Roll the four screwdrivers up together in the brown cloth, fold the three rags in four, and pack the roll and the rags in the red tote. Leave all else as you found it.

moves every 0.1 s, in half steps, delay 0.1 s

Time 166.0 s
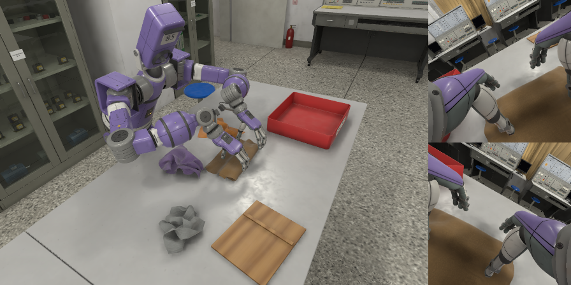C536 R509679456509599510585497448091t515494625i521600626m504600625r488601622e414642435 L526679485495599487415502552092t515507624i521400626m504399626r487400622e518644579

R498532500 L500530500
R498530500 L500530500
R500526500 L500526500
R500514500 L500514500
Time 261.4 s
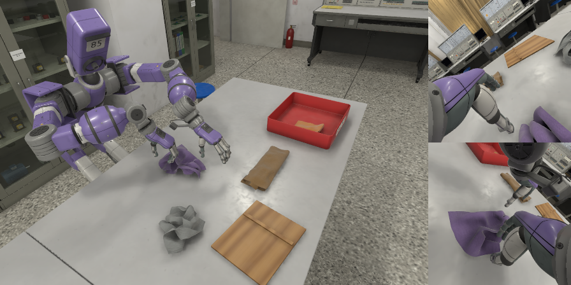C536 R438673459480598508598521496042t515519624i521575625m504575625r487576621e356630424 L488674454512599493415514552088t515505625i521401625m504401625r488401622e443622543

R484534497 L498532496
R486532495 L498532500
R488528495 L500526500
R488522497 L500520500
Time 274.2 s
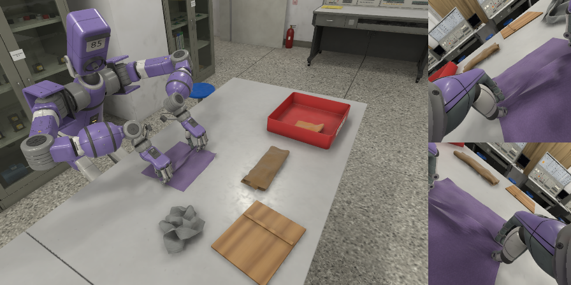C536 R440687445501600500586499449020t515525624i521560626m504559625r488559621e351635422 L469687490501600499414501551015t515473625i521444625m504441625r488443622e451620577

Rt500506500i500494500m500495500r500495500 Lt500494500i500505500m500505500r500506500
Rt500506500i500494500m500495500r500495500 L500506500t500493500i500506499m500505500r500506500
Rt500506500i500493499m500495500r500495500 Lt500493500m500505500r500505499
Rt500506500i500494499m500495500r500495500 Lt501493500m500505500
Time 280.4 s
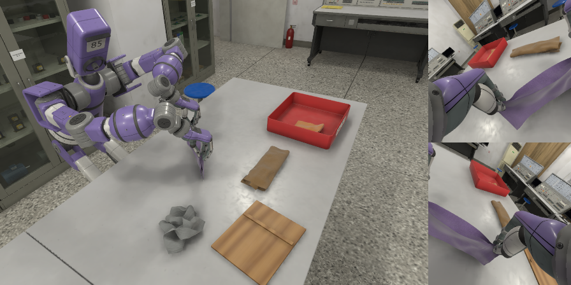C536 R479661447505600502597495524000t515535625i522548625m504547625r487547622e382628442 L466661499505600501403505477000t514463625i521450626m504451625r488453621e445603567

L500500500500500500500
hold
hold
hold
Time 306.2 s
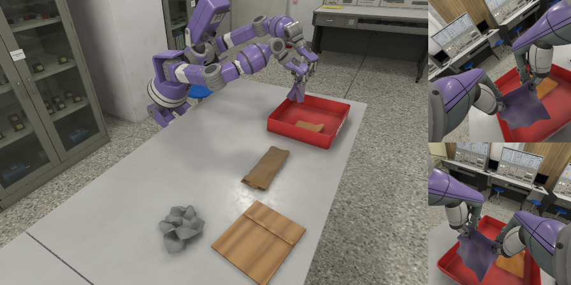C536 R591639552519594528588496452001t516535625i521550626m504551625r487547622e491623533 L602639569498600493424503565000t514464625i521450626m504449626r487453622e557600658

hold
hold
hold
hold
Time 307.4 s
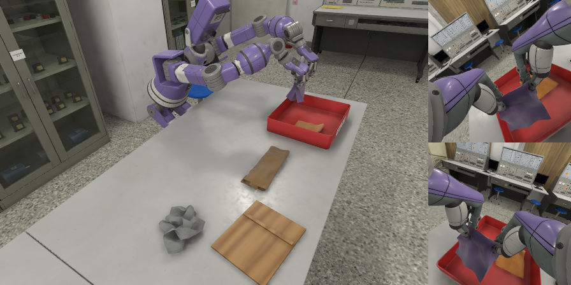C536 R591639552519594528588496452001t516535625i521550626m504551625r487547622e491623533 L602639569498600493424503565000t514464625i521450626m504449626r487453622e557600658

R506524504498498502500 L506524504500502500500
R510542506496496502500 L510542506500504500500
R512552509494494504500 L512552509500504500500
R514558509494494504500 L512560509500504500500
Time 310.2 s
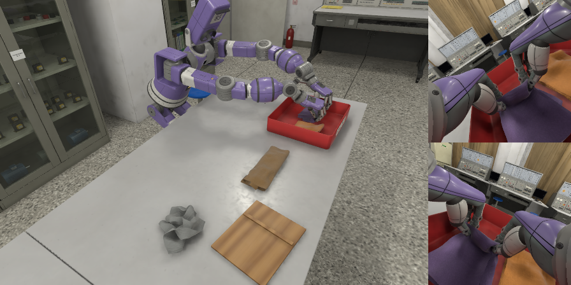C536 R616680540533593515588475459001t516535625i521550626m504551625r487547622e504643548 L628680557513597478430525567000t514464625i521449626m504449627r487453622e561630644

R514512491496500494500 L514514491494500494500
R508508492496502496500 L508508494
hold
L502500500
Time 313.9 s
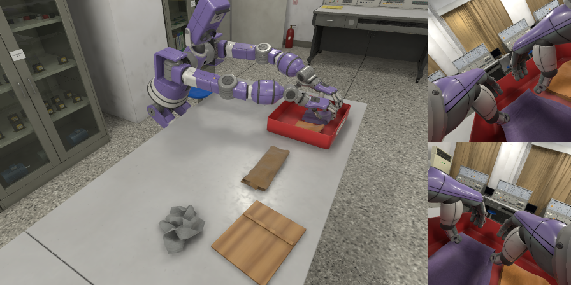C536 R623675535550587507581456462042t515518624i521575625m504575625r488575621e506643553 L635676552527590465434543562046t514485625i521425626m504425625r487424622e560633642

R488460509505500510500 L488458507508500508500
R486464507503502510500 L486464507508500508500
R482472505501502510500 L484472509506498506500
R472468505499506512500 L477470513506496506500e503456520
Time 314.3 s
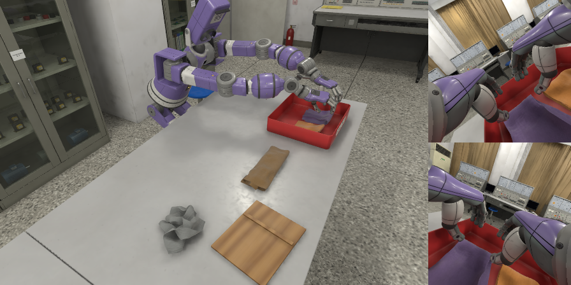C536 R621668536544589509584463460042t515518624i521575625m504575625r488575621e505638549 L632668553522592469432538563042t515482625i521425626m504425625r487424622e561628643

R460460506497508514500 L469460518508494508500
R443460511497508516500 L457460528509494510500
R429466512495508518500 L444468537511494511500
R419476512495510520500e455472448 L440476543511492511500
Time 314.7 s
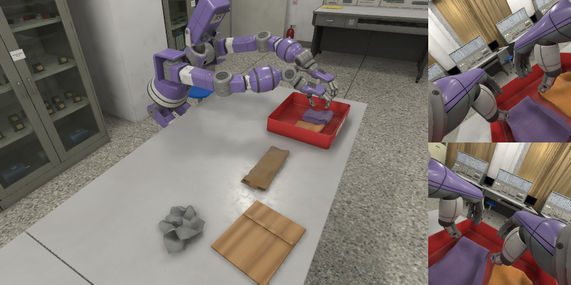C536 R612661538536593506585470456042t515518624i521575625m504575625r488575621e500634542 L626661557518595475428530563042t515481625i521425626m504425625r487424622e561618649

R413478514497510520500e458472454 L436478545511492511500
R409480513497508522500e460472460 L434480547511494511500
R413480514497508520500e466474468 L436480545511494511500
R423484512497506520500e469476474 L442484541511494511500e498480536
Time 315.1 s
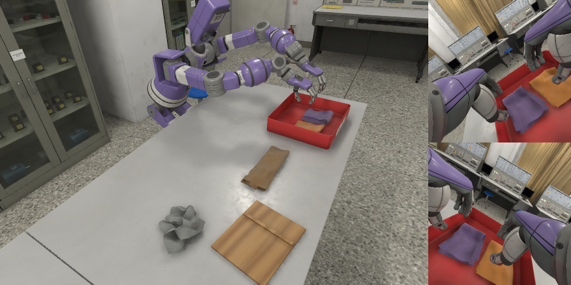C536 R594656540524597500585480451042t515518624i521575625m504575625r488575621e490629531 L613656567513598483423521561042t515481625i521425626m504425625r487424622e561608661

R431484511497506518500 L448484535510496508500e498488534
R449490509499504514500 L463490526508498506500
R466494506499504510500 L475492517506498506500
R484496503 L488496507
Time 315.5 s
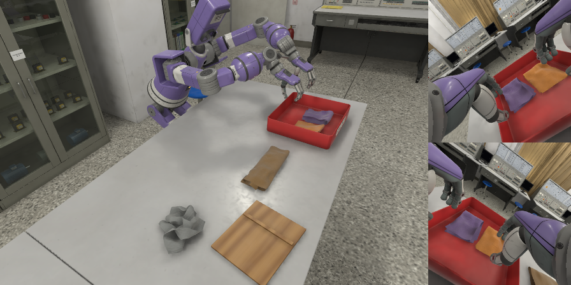C536 R580653542513599497584488447042t515518624i521575625m504575625r488575621e485625527 L602653575508599490420513559042t515481625i521425626m504425625r487424622e560604668

R496498502500500502500
R500500500
L500500500
hold
B500499500
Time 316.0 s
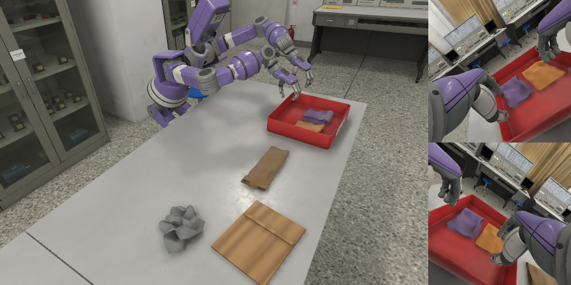C536 R578652543511599497584490447042t515518624i521575625m504575625r488575621e484624527 L600653576506599491420510559042t515481625i521425626m504425625r487424622e560604668

B500497500
B499496500
B499494500
B499492500
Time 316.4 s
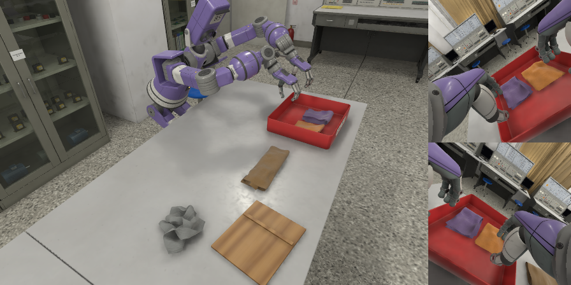C536 R577653542511599497584490447042t515518624i521575625m504575625r488575621e484624526 L599653575506599491420510559042t515481625i521425626m504425625r487424622e559604668

B499490500
B499489500
B499487500
B498485500
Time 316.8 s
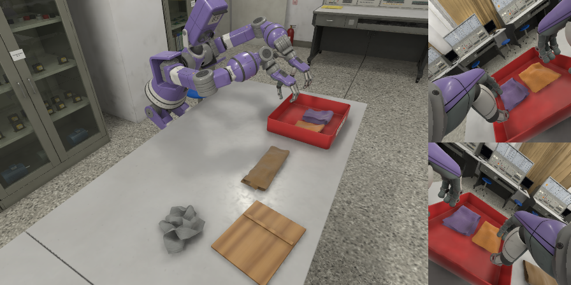C536 R574652538511599497584490447042t515518624i521575625m504575625r488575621e480624522 L597653571506599491420510559042t515481625i521425626m504425625r487424622e556604664

B498483500
B498482500
B498480500
B497479500
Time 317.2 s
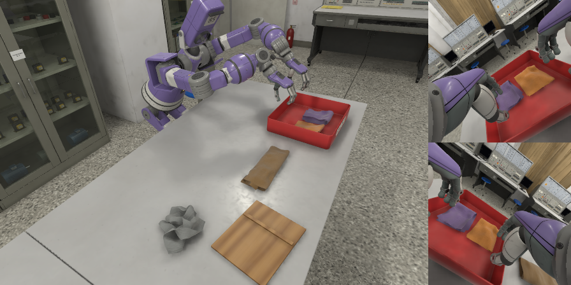C536 R569652532511599497584490447042t515518624i521575625m504575625r488575621e476624516 L592653565506599491420510559042t515481625i521425626m504425625r487424622e551604658

B497477501
B497476501
B497474500
B497472500
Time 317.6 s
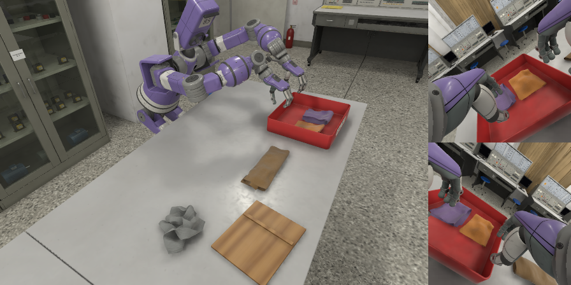C536 R563652524511599497584490447042t515518624i521575625m504575625r488575621e470624508 L586653557506599491420510559042t515481625i521425626m504425625r487424622e545604650

B497471500
B496470500
B496469500
B496468500
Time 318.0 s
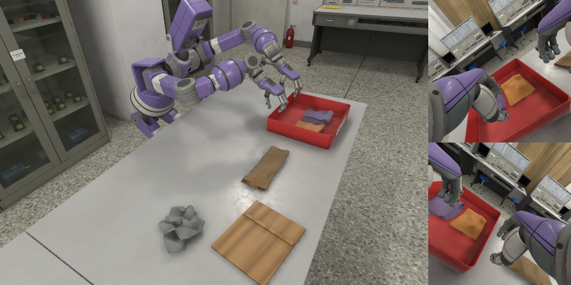C536 R555652514511599497584490447042t515518624i521575625m504575625r488575621e462624498 L578653548506599491420510559042t515481625i521425626m504425625r487424622e537604640

B496466501
B496465500
B496464500
B496463500
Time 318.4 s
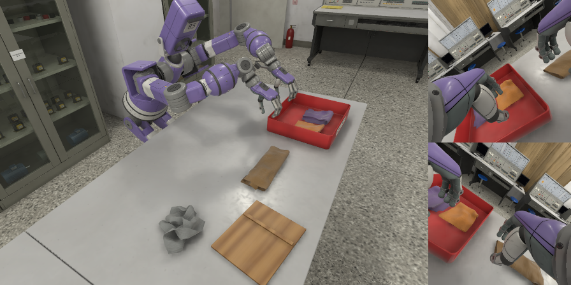C536 R547652503511599497584490447042t515518624i521575625m504575625r488575621e453624487 L569653536506599491420510559042t515481625i521425626m504425625r487424622e528604629

B496463501
B495461501
B495460500
B495459500
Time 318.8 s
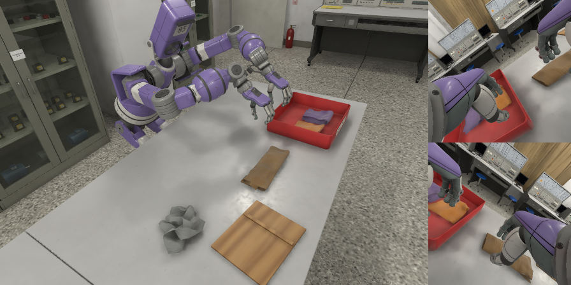C536 R537652491511599497584490447042t515518624i521575625m504575625r488575621e443624474 L559653524506599491419510558042t515481625i521425626m504425625r487424622e519604616

B495459500
B495459501
B495458500
B495457500
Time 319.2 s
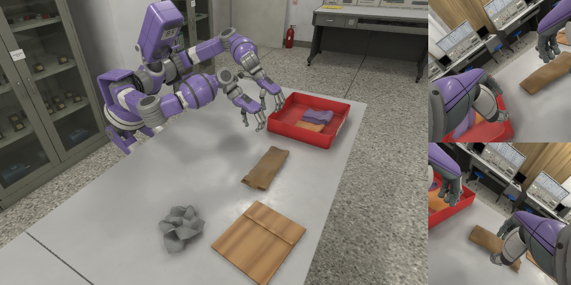C536 R528652479511599497584490447042t515518624i521575625m504575625r488575621e436624464 L550653512506599491419510558042t515481625i521425626m504425625r487424622e511604607

B495457500
B495457501
B495457501
B495456500
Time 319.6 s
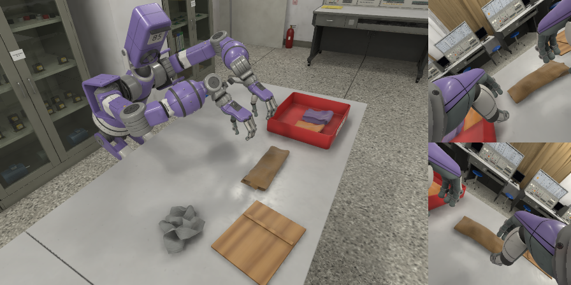C536 R516652464511599497584490447042t515518624i521575625m504575625r488575621e422624447 L538653497506599491419510558042t515481625i521425626m504425625r487424622e497604589

B495456500
B495457500
B495457501
B495458500
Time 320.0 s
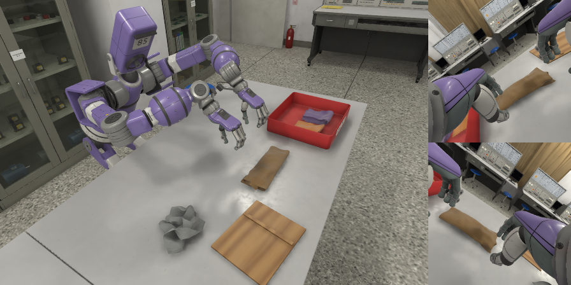C536 R504652449511599497584490447042t515518624i521575625m504575625r488575621e411624433 L527653482506599491419510558042t515481625i521425626m504425625r487424622e486604575

B495458500
B495458500
B495458501
B495459501
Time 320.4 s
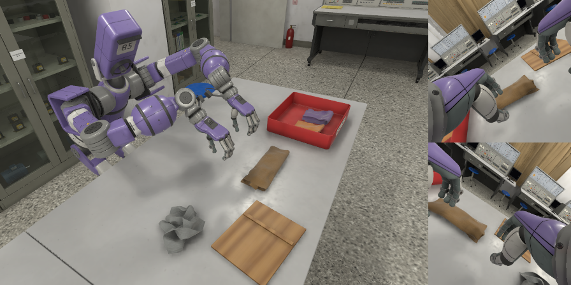C536 R493652435511599497584490447042t515518624i521575625m504575625r488575621e400624419 L516653468506599491419510558042t515481625i521425626m504425625r487424622e475604561

B495460500
B495460500
B496460500
B496460500
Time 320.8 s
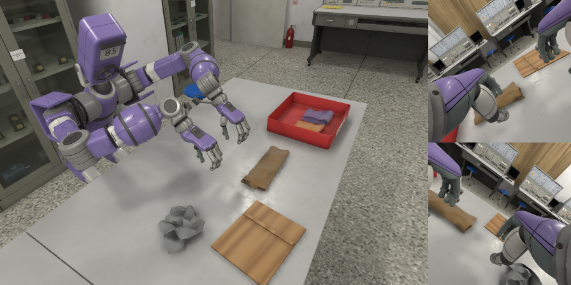C536 R483652422511599497585490448042t515518624i521575625m504575625r488575621e390624405 L506653456506599491419510558042t515481625i521425626m504425625r487424622e465604548

B496462500
B495464500
B495465501
B496465501
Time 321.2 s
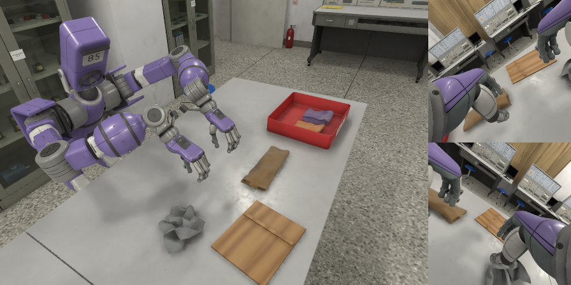C536 R475652411511599497584490448042t515518624i521575625m504575625r488575621e383624396 L497653445506599491419510558042t515481625i521425626m504425625r487424622e457604538

B496465500
B496466500
B496468500
B497470500
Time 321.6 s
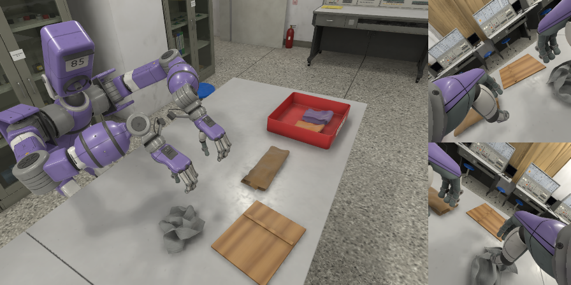C536 R466653400511599497585490448042t515518624i521575625m504575625r488575621e374624385 L489653434506599491419510558042t515481625i521425626m504425625r487424622e448604527

B497472500
B497473501
B497474501
B497476500
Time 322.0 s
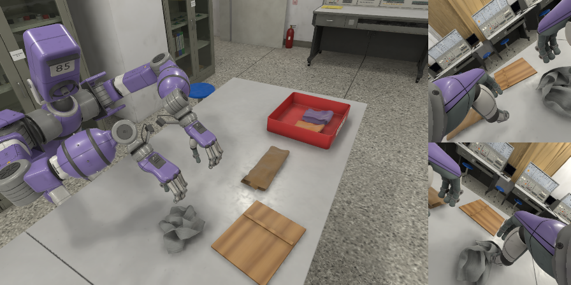C536 R458652390511599497585490448042t515518624i521575625m504575625r488575621e365624373 L481653423506599491419510558042t515481625i521425626m504425625r487424622e439604516

B497477500
B497478500
B498480500
B498481500
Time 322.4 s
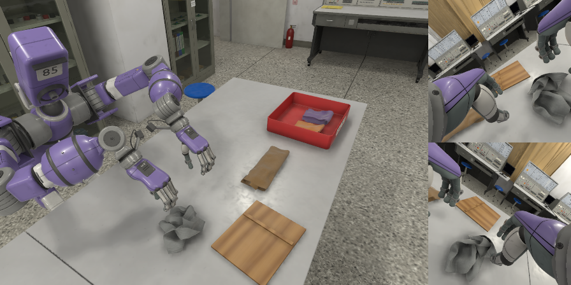C536 R453652383511599497585490448042t515518624i521575625m504575625r488575621e359624366 L475653416506599491419510558042t515481625i521425626m504425625r487424622e434604508

B498484500
B498485500
B498487500
B499488500
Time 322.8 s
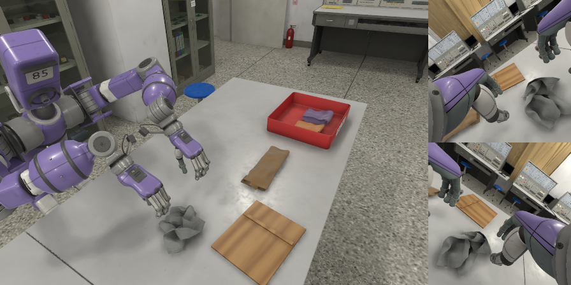C536 R449652378511599497585490448042t515518624i521575625m504575625r488575621e356624362 L471653412506599491419510558042t515481625i521425626m504425625r487424622e431604504

B499490500
B499492500
B499494500
B500495500
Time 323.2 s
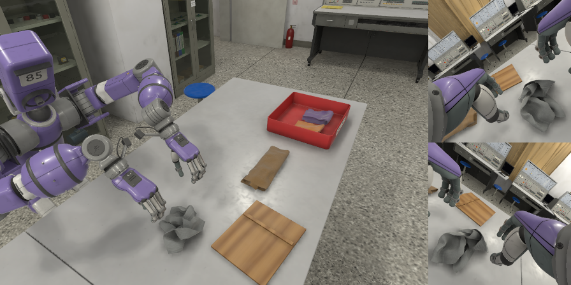C536 R447652375511599497585490448042t515518624i521575625m504575625r488575621e354624358 L469653409506599491419510558042t515481625i521425626m504425625r487424622e428604501

hold
hold
hold
hold
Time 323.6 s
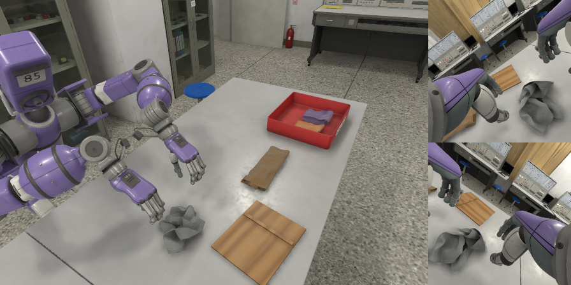C536 R447652374511599497585490448042t515518624i521575625m504575625r488575621e353624357 L469653408506599491419510558042t515481625i521425626m504425625r487424622e427604500

hold
R500504500500506498500t500499500i500501500m500502500r500502500 L504504492498504500500t500501500i500499500r500499500
R500508500500514496500t500493500i500507500m500507500r500507500 L511508487498506500500t500506500i500494500m500494500r500494500
R500516502502522494500t500487500i500512500m500512500r500513500 L519514479496512500500t500512500i500488500m500488500r500488500
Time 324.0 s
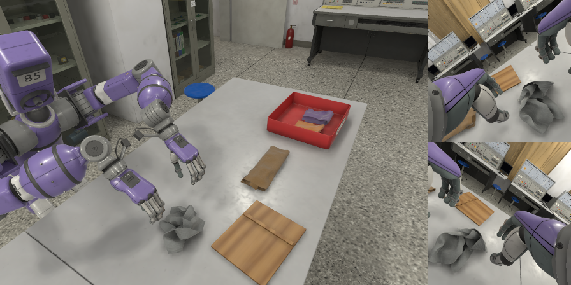C536 R446653374511599497583489445043t515518624i521576625m504576625r488577621e353624357 L469653407506599490420511559042t515482625i521424626m504424625r487424622e427604500

R500520502502528492500t500483500i500516500m500516500r500516500 L523518471494514500500t500516500i500484500m500484500r500484500
R500522502502532492500t500483500i500517500m500517500r500515500 L528522467492516500500t500518500i500483500m500483500r500484500
R500522502502532492500r500511500 L528520465492518500500i500488499r500488500
R500522502502534492500 L528522465492518500500
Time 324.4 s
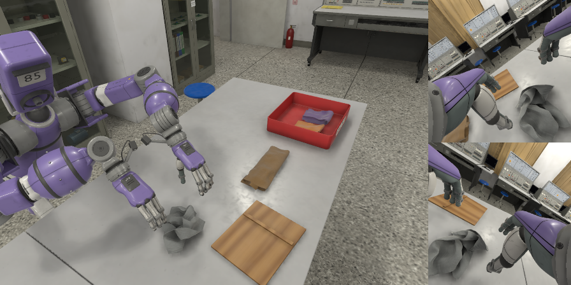C536 R447657375517599496567486428086t515497625i521598625m504597625r488597622e356627359 L475657400505599485428514568085t515503625i521403626m504404625r487403622e430611495

R500522502502534492500 L528520465490518498500
R502522504502534492500e519506517 L528522465490518498500
R500522502502532492500 L528520467492518500500
R500522502500532492500 L528520465492516500500
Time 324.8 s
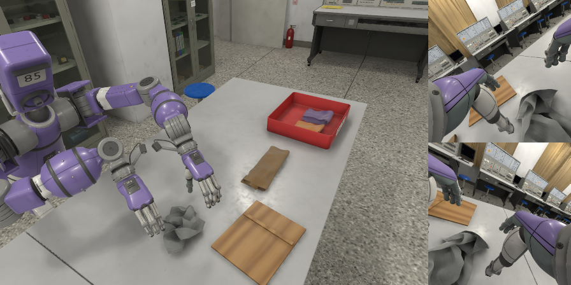C536 R447662375521597493547484413089t515495624i521599625m504599625r488599622e360629362 L480662392503598479437518576088t515505625i521401625m504402625r487401622e431619488

R500526502500534492500 L528522465492516500500
R504532504502534492500 L522532463494518498500
R506540504502530494500 L518540463496518498500
R506546504500524498500 L510546464496516498500
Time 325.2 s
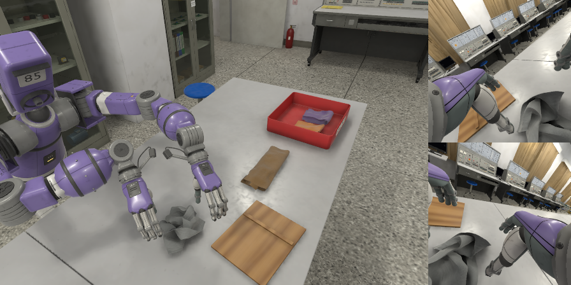C536 R447667375524596490527483405089t515495624i521599625m504599625r488599622e363632366 L485667386500597475446521581088t515505625i521401625m504402625r487401622e430626481

R506546506500518500500 L503546470498514500500
R504538504500512500500e513514517 L501540482
R502532502500506500500 L499532490500504500500
R500528500 L500526496
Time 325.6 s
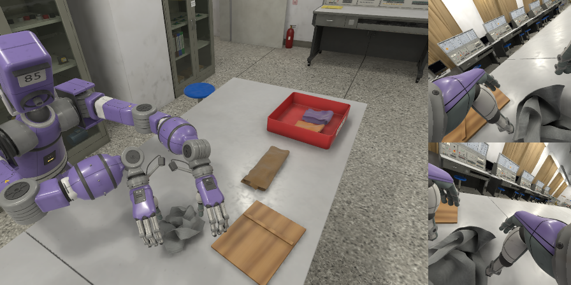C536 R448676376523596487515483403089t515495624i521599625m504599625r488599622e367637371 L485676380498596474453522585088t515505625i521401625m504402625r487401622e426635468

R500528502 L500526498
R500528500 L500528498
R500528500500502500500 L500528500
R500526500 L500526500
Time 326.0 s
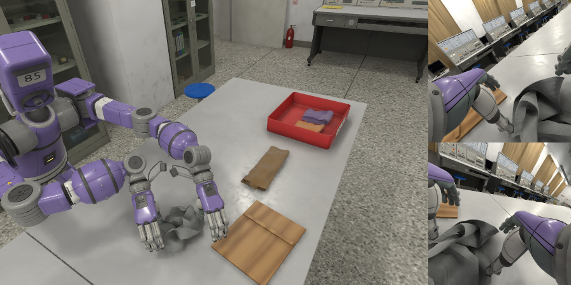C536 R448682376523596487515483403089t515495624i521599625m504599625r488599622e367640371 L485681380498596474453522585088t515505625i521401625m504402625r487401622e425638468

R500522502 L500522500
R500514500 L500512500
hold
hold
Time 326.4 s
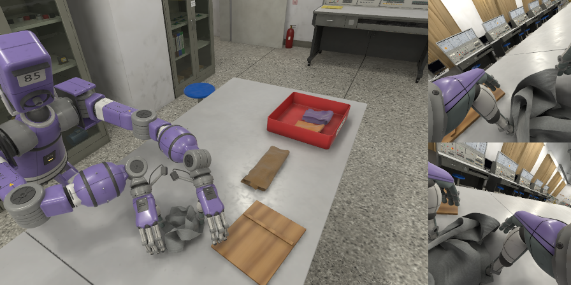C536 R448685376523596487514483403089t515495624i521599625m504599625r488599622e367642371 L485684380498596474453522585088t515505625i521401625m504402625r487401622e425640467

hold
Lt501500499
hold
hold
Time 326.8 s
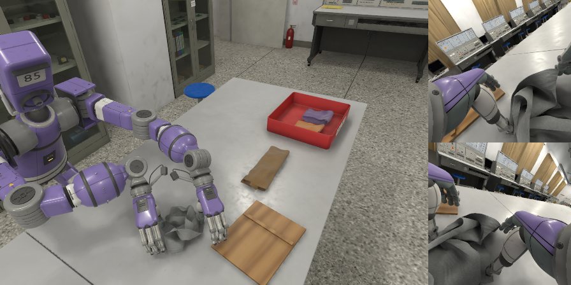C536 R448685376523596487514483402089t515495624i521599625m504599625r488599622e367642371 L485684380498597474453522585088t515505624i521401625m504402625r487401622e425640467

hold
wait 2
R490504499498498502500 L502504504500500498500t501500501
R480504499498494502500 L501504510
R470504498500492504500 L501504514
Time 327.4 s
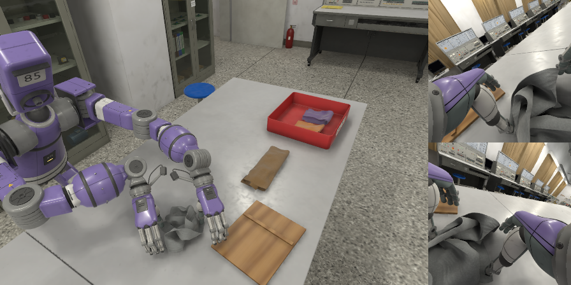C536 R447685376523596487516483403089t516495625i521599625m504599625r488599622e367642371 L485684381499597474453522585088t516504624i521401625m504402625r487401622e425640467

R466504498500492504500e477494473 L501506516502500498500t499501500
R464504498500492504500 L503506518e511492525
R464502498498492504500 L503506518
R462504498500492506500t497500499 L503506520t498502499
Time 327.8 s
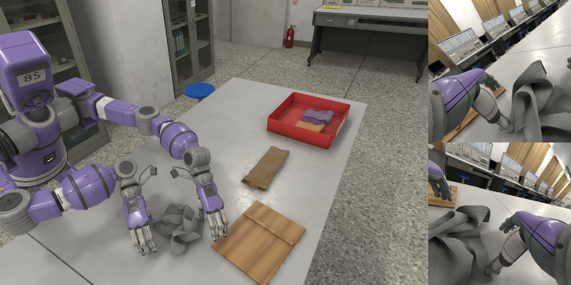C536 R439685376522597488522483404089t517495625i521599625m504599625r488599622e361642364 L486684384500597475453522586087t516504625i521401625m504402625r487401622e428638473

R462504498500492506500 L501506518502500500500t498502499
R462504496500490506500 L501506518502500498500
R464504498500490504500t497500500 L501506518t498503499
R466502498500492504500 L501506518502500498500
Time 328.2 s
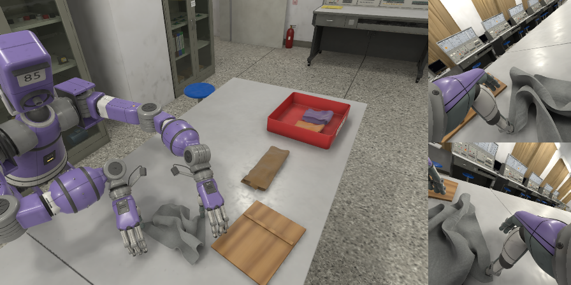C536 R432685376520598490529484405089t515495624i521599625m504599625r488599622e355642359 L486684388500597476453521586088t515505624i521401625m504402625r487401622e430638478

R472502499498494504500 L501506514t498502500
R484504497 L502504508
hold
R498504500
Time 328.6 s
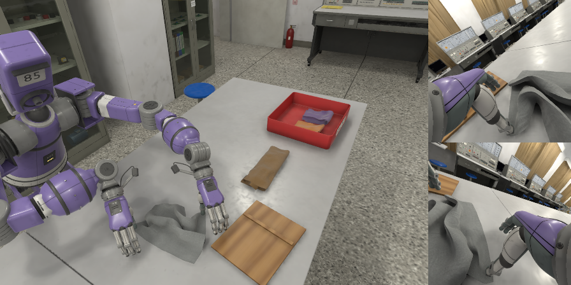C536 R428685376519598490531484406089t515495624i521599625m504599625r488599622e353642357 L486684390500597477453520586089t515506624i521401625m504402625r487401622e430637480

hold
Lt499500500
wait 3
R490504499500496502500 L502504504500498500500
R480504499500492502500t499499501 L502504506t499499499
R470504497498488504500 L504504508500496498500
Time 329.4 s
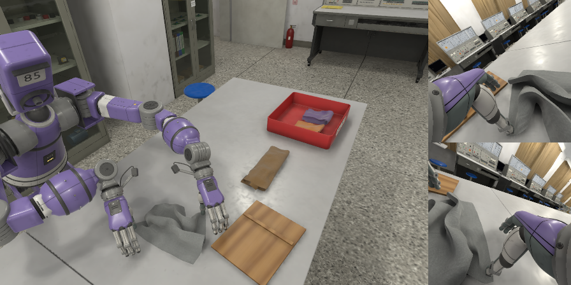C536 R427685376518598491533485407089t515495624i521599625m504599625r488599622e351642355 L486684390500597477452520586089t515505625i521401625m504402625r487401622e430637481

R468504496498488504500 L505506510502496498500
R464504496498486504500t499501500e467492478 L505504512502494498500
R464504496498486504500e467488478 L503504512t499501500
R462504496498486504500e469494482 L503504510500496498500
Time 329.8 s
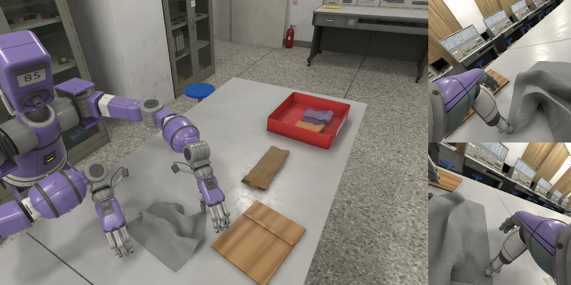C536 R420685375517598491541485410089t515495625i521599625m504599625r488599622e344640351 L487684392502598478450520584087t515504624i521401625m504402625r487401622e431636483

R464504496498486504500t498501499 L503504510502494498500
R462504496498486506500 L505504510502494498500
R464506496498488506500 L503504510502496498500t500501500
R468504496500488504500 L503504510502496498500
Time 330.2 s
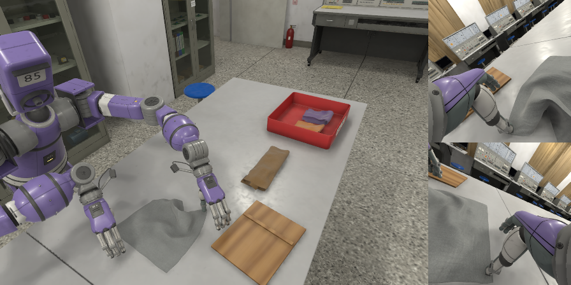C536 R414685375515598492549485414088t515496624i521599625m504599625r488599622e339640348 L487685394504598479447519583088t515505624i521401625m504402625r487401622e431635485

R474504497500490502500t498499500 L504504508
R482504497 L502504506500498500500
R494504500498498502500 Lt500502500
L502504502
